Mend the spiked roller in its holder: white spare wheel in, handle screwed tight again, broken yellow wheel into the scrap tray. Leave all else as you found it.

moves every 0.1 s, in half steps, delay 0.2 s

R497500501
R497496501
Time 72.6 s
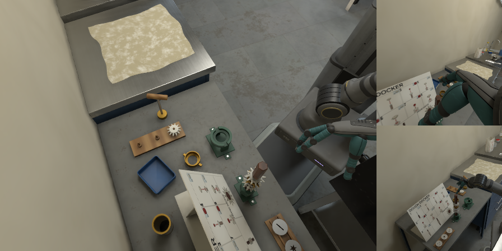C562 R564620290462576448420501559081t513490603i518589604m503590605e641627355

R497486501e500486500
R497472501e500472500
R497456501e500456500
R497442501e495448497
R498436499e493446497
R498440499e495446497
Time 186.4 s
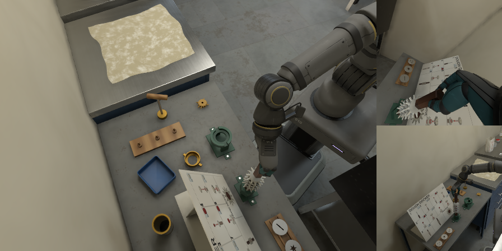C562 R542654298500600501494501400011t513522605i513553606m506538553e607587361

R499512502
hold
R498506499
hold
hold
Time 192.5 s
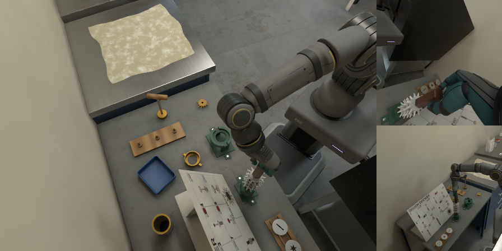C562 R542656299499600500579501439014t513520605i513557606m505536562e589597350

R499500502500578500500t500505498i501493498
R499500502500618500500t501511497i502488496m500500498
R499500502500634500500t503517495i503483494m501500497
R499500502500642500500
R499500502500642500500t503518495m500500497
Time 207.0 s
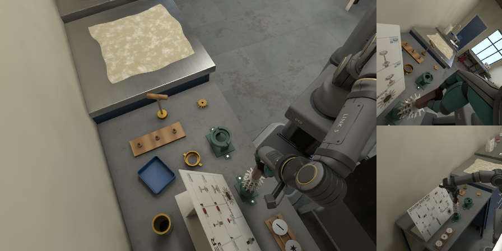C562 R542657299500600499473501596011t513522604i513553605m505538553e599597339

R500498500502544501500t500501500i500499500
Rt500499500i500501500
R499500502500506500500t500498500
Rt501498500i500501500
Rt501498500i500502500
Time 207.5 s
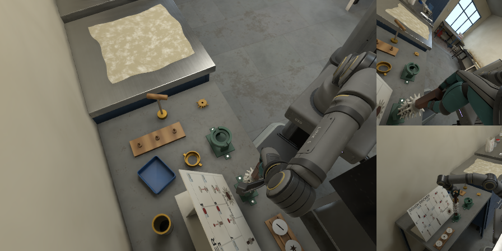C562 R542657299500600500517500599014t513520605i513555606m505538553e591606332

Rt500493499i500509499m500500502
Rt500495500m500500504
Rt499498500i500505500m500498506
Rm500499506
R500498500500472500500m500500505e509484513
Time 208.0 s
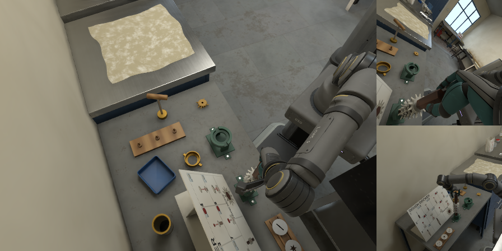C562 R542657299500600500518500598023t513514604i513563605m505537556e591607332

R500498500500428500500
R500498500498388499500m500500502
R500498500500366500500
R500498500500358500500
R500498500500358500500
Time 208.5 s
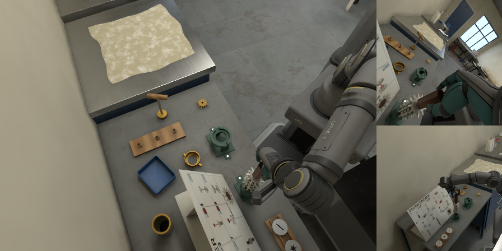C562 R542657299500600500476500597022t513515605i513563606m505537562e595601336

R501498503500358500500
R501498503500358500500
R501498503500360500500
R500498500500362500500
R500498500498372499500
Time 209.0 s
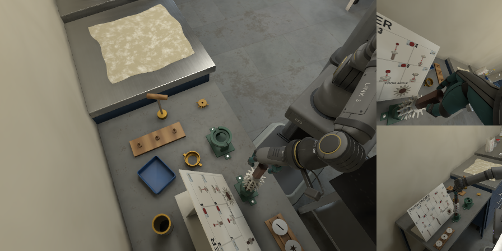C562 R542657299501600501404500530022t513515605i513563606m505536562e609588354

R497498501497386501500
R495498502497400501500
R495498502497408501500
R495496502498408499500
R496496500498408499500
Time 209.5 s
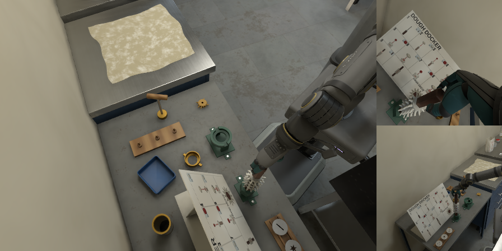C562 R543657299500600502416501446022t513515605i513563606m505536562e617585366

R495496497498398499500
R495498496496384498500
R495498496496368498500
R497498496496360498500
R498498499496356498500
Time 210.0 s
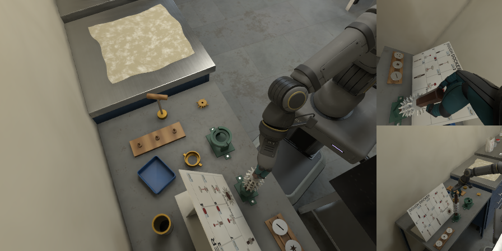C562 R543657299500600502473502404022t513515605i513563606m505536562e612586364

R497500501498356499500
R499500502499368497500t500505500i500494500
R498500504499392497500
R499500502499426497500t500505500i500493500
R499500502501460498500t500505500i500493500
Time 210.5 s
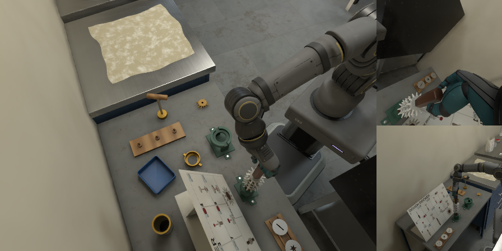C562 R542657299499600500567501425018t513517605i513560606m505536562e593594353

R499500502501504498500t500504500i500493500
R500500500503558499500t500502500i500498499
R500500500500604500500t500506499i501492498m500500499
R501500503500630500500t502512497i502487496m500500497
R501500503500640500500t503517495i503483494
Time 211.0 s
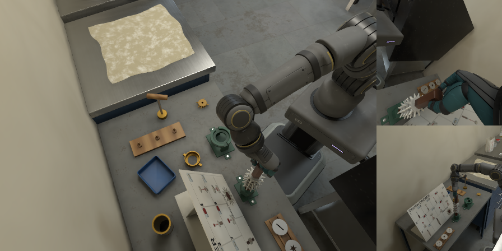C562 R542657299500600501571500429012t512521605i513555606m505536562e588598350

R499500502500642500500t503517495m500500497
R499500502499638502500t503518495i503482494m500500497
R499500502499628502500i502483494
R499500502499618502500m500500497
R500500500499606502500
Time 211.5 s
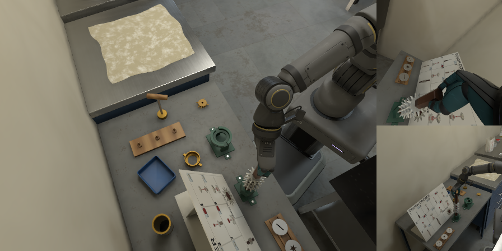C562 R542657299500600501480501402010t512522605i514553606m505537558e607587361

R499500497499598502500
R499500497499594502500m500500498
R499500497499596502500
R496500498501602503500
R496500498501610503500m500501498
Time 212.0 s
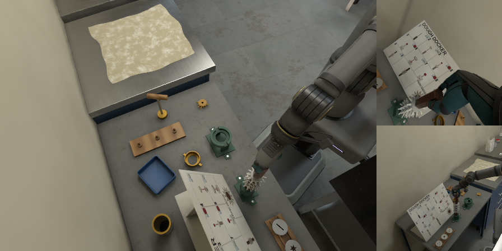C562 R543657299501600501418502442010t512522605i513553605m506537555e617585366

R495498497503622504500
R495498497502632505500
R496498500503640504500
R497500501503642504500
R498500499501642503500
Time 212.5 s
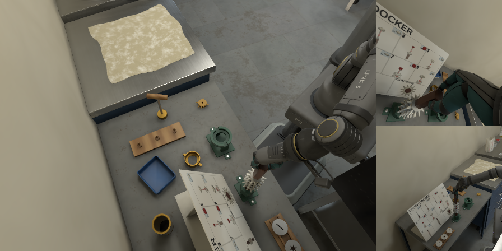C562 R542657299501600500403501522011t512522605i513553605m506538553e612587359

R498500499502642501500
R498500499502642501500
R500500500503638499500
R500500500503616499500
R500500500503586499500t503513497i502488497
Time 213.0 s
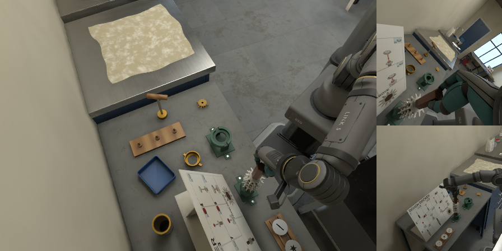C562 R542657299500600499468501595011t512522605i513553605m506538552e599597340

R499500502503552499500t501504499i501496499
Rt500499500i500501500
Rt500498500
Rt500498500i500502500
Rt500498500i500502500
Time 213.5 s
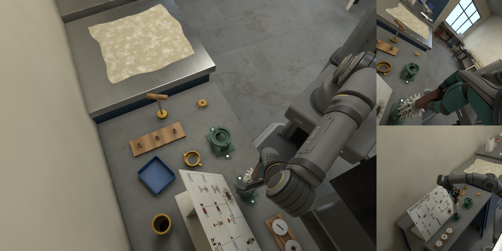C562 R542657299500600500517500599013t512520605i513555606m506538552e591607332

Rt501495500i500507500m500499502
Rt501495500i500508500m500500505
R500498500t501497500m500500506
Rm500500505
Rm500500504
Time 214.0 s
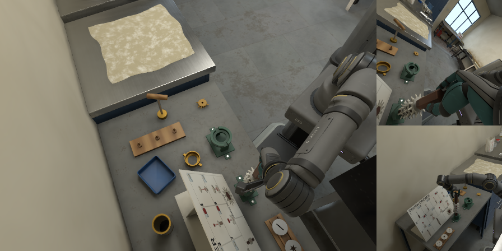C562 R542657299500600501518499598022t512515605i513562606m506537556e591607332

R499500502500474500500t500501500i500500499m500499504
R499500502500428500500
R499498502498382499500
R499498502500358500500
R500498500500348500500
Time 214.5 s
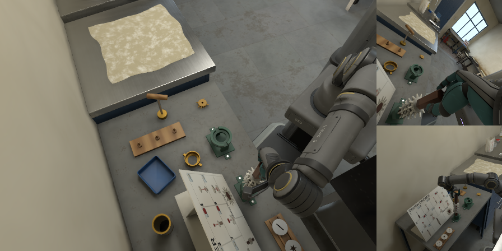C562 R542657299500600500495500600022t513516605i513563605m506536562e593604333

R500498500500346500500
R500498500500344500500
R502498501500346500500
R502498501499352502500
R501498503497366501500
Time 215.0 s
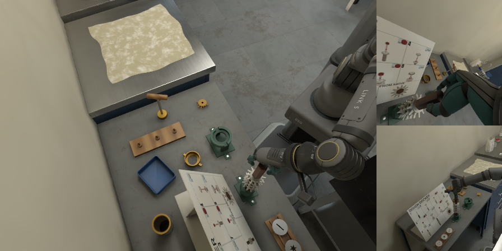C562 R542657299501600501409501542022t513516605i513564605m506536562e607590351

R499498502498378499500
R497498501498390499500
R496496500497398501500
R493496501497404501500
R493496501497404501500
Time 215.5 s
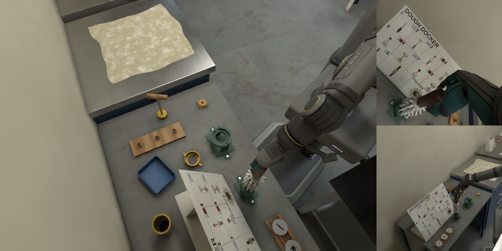C562 R543658299501600502412502452022t513516605i513564605m506536562e617585365

R494496499496400500500
R495496497496394500500t500502500
R496496498496400500500t500506500i500496501
R496498498496412500500
R498498499498438499500t500505500i500495500
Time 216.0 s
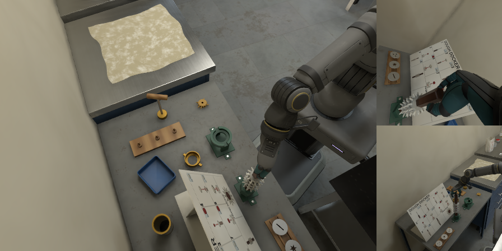C562 R542657299500600502465502406021t513517605i513563605m506536562e613586364

R498498499498468499500t500505500i500493500
R498500499500522500500t500505500i500493500
R499502502500578500500t500502500i500494500
R501502503500608500500t500505498i500495498
R500500500500612500500t502511496i502489496m500500498
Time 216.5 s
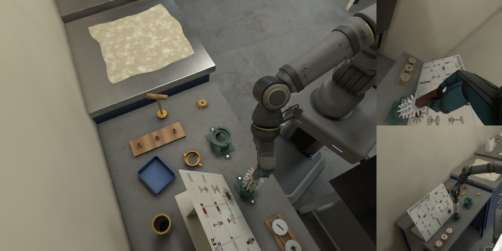C562 R542657299500600501489501401011t513523605i513556606m506536562e607587360

R498498499499602502500t503518494i503484494m500500497
R499498497499596502500t503516495
R499498497499592502500m500500497
R499498497499592502500m500500497
R496498498500596504500
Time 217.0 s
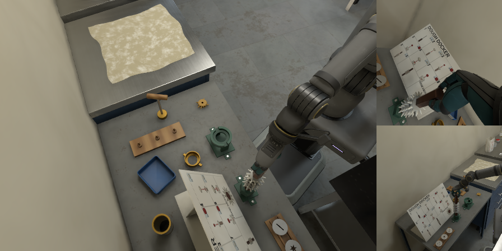C562 R543657299501600501424502435009t512524604i514555605m506536560e616585366

R496498498500614504500m500500497
R495496497500634504500
R494496499501648503500
R496496498503652504500t503516495m500500498
R498498499503652504500
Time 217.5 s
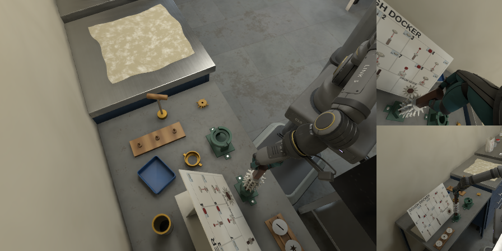C562 R543657299502600500400502509009t512524604i514555605m506536555e614586361

R498498499503654504500
R499498502502654501500m500501499
R499498502502648501500
R499498502503622499500
R499498502503592499500t503512497i501489497
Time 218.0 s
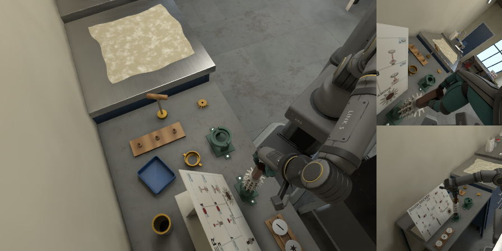C562 R542657299500600499463501593010t512524604i514555605m506537553e601596341

R499496502503554499500t501503499i500497499
R499496502500528500500t500499500i500501500
R499498502500510500500i500501500
Rt500498500i500501500
Rt500498500i500502500
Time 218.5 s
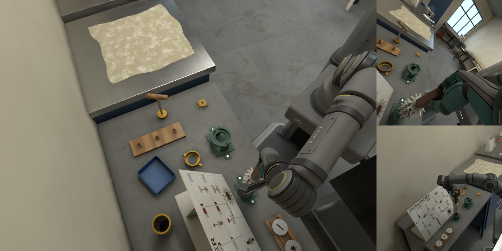C562 R542657299500600500514500599012t512522604i514557605m506537553e592606332

Rt500494500i500506500m500499502
Ri500505500m500500505
Rm500499506
Ri499501500m500500505
R500498500500490500500m500500504e499494506
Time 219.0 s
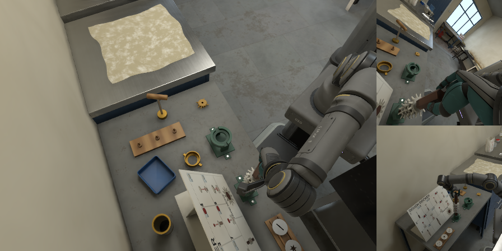C562 R542657299500600500515500599020t512517604i513562605m506537556e592606332

R499500502500450500500m500500503e520470523
R499500502500406500500
R502500501500374500500
R502498501500360500500
R500498500500356500500
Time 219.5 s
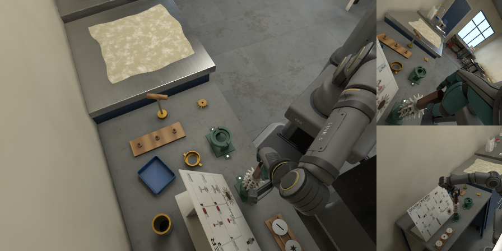C562 R542657299500600500483500599021t512516604i513563605m506536562e594602335

R500498500500356500500
R500498500500356500500
R501498503500358500500
R501498503500360500500
R501498503498364499500
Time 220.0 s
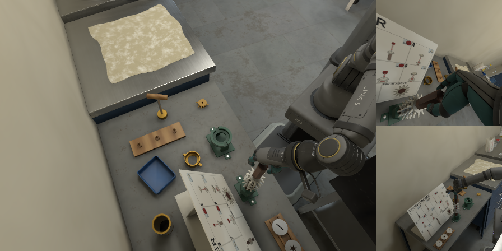C562 R542657299501600500406501535021t512516604i512563605m506536562e608589352

R499498502497378501500
R496496500497392501500
R493496501497404501500
R493498501497408501500
R494498499498408499500
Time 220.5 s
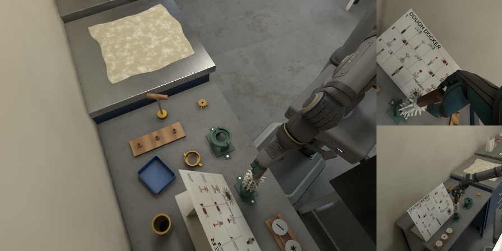C562 R543658299501600502415501448021t512516604i512563605m506536562e617585366

R496498498498404499500
R495496497496390498500
R496496498496374498500
R496496498496362498500
R496498498496356498500
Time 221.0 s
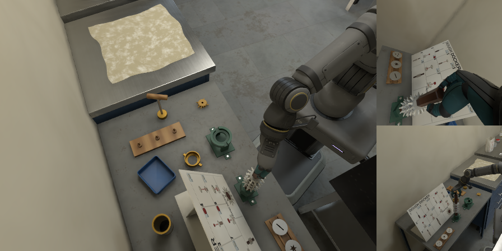C562 R543657299500600502469502405021t512516604i512563605m506536562e612586364

R498500499496356498500
R497500501499358497500t500502500i500497500
R499500502499380497500t500505500i500495500
R499500502501406498500i500494500
R499500502501444498500t500504500i500494500
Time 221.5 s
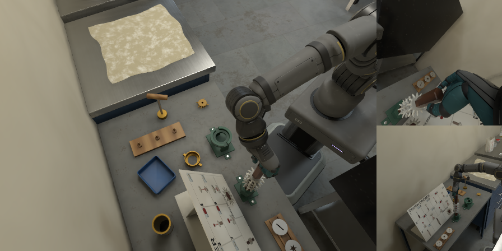C562 R542657299499600500565501424020t512517604i513561605m506536562e593594353

Rt500504500i500494500
Rt500504500i500494500
R500500500500498500500t501505499i501493498
Rt502522492i504477490m500500499
R499500502500504500500t505537482i508464479m500500497
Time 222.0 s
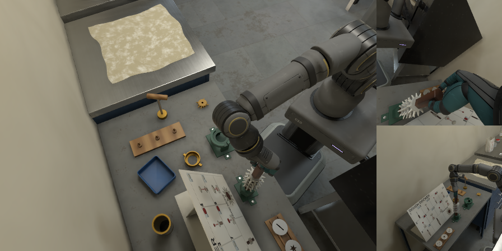C562 R542657299500600500586500449011t513522605i512555606m506536562e585600348

R499500502500540500500t506542475i509461473
R499500502500582500500t506541476m500500497
R500500500500614500500t506542475i509460472m500500497
R499500502500630500500t506541476
R499500502500634500500i509459472m500500497
R499500502500636500500
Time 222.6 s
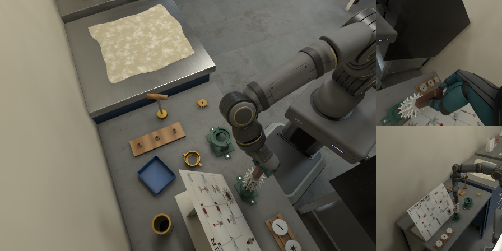C562 R542657299500600500563501423008t513524604i513554605m506536558e591595352

R499500502500634500500
R499500502499630502500m500500498
R499500502499612502500
R500500500499588502500
R498500499499556502500t508540476m500501499
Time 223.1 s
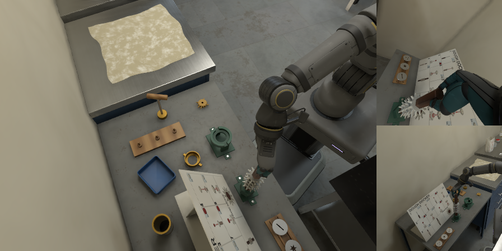C562 R542657299501600501472501404008t511525604i513554605m506536555e610586363

hold
R498500499
hold
R498500499500502500500
hold
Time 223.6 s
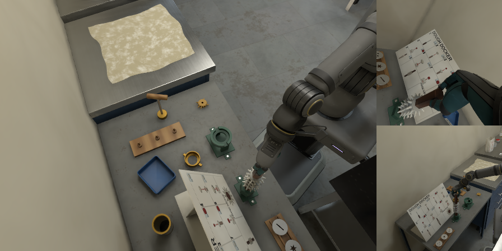C562 R542657299500600500436500423008t511525604i513554605m506537553e616585366

hold
hold
R497500501500514500500
R497500501500530500500
R499500502500542500500
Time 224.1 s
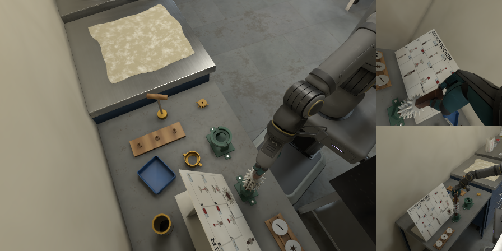C562 R542657299500600500435500424008t511525604i513554605m506537553e616585366

R499500502500548500500
R500500500500548500500
R497500501500548500500
R497500501500548500500t510540476i509459472
R497500501500550500500
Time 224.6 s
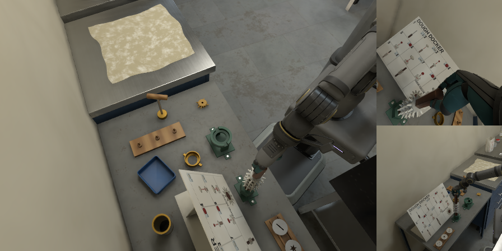C562 R542657299500600500416500446008t510525604i514554605m506537553e617585366

R497500501500550500500
R497500501500550500500
R497500501500550500500t513540475i509459472
R497500501500550500500
R497500501502550501500t516540475i509460473
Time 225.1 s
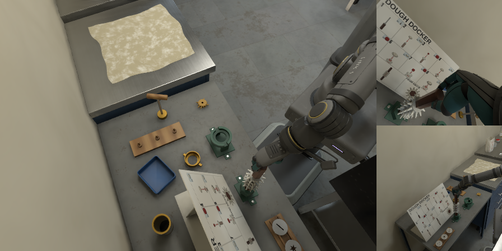C562 R542657299500600500402500478008t507525603i514553605m506537553e616585364

R498500504502550501500
R499500502500548500500
R499500502500546500500t518541474
R499500502500538500500
R499498502500530500500
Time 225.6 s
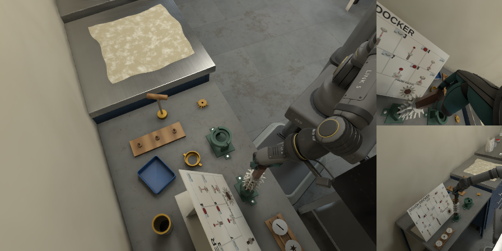C562 R542657299500600500401500513007t504525603i514553605m506537553e613586360

R498498504501522498500t522541474
R500498504501520498500
R500498504501518498500t524541473
R501498503500518500500
R499498502500496500500
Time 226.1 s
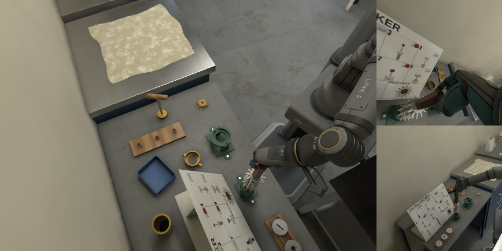C562 R542657299500600500405500531006t501526602i515551605m506537553e610588356

hold
hold
hold
hold
Rt517526490i502475488
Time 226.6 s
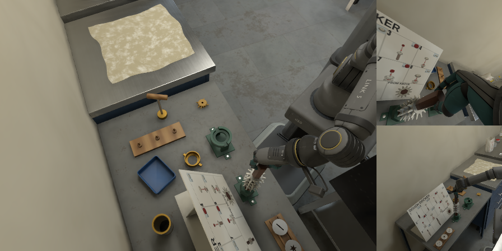C562 R542657299499600500405499530006t501525602i515551604m506537553e610588356

Rt502503500i500497500
Rt500499500i500501500
Rt500499500i499502500
Rt501499500i499502500
Rt502499500i500502500
Rt505491500i499509500m500499503
Rt510490501i498512500m500499506
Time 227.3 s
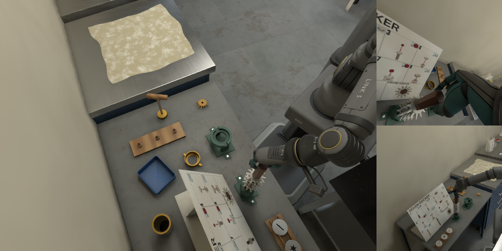C562 R542657299499600500405499531011t500522603i515555605m506537553e610588356

Rt509494502i498509500m500499506
Rt507499501i499502500m499500505
R500488500i499498500m499500504
R500464500
R498454499
